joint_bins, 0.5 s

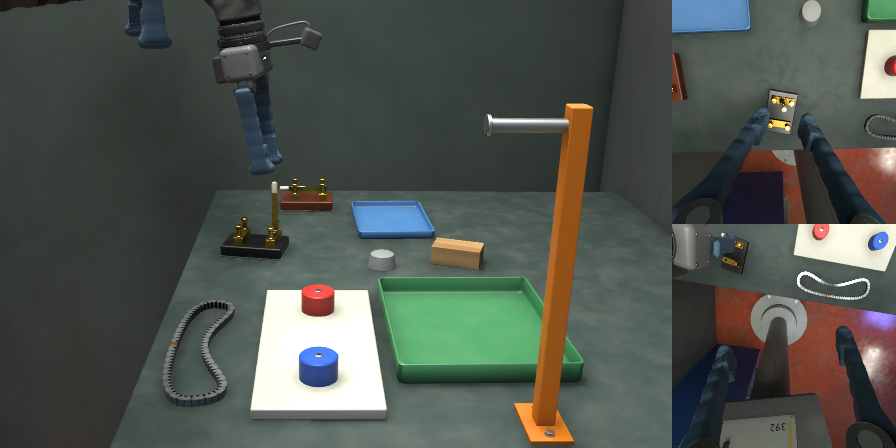R joints 117 34 -80 123 -98 121 -130, 327 -94 332, 0 0 -100, 3 -100 0, 124. L joints 97 25 -94 108 -122 98 -152, 491 21 143, 15 -8 -99, -45 -89 0, 38. Camera 247 -1039 419, 30 90 -33, 95 -31 1

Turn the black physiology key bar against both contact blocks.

128 128 128 128 128 128 128 255 116 126 125 124 118 122 128 49
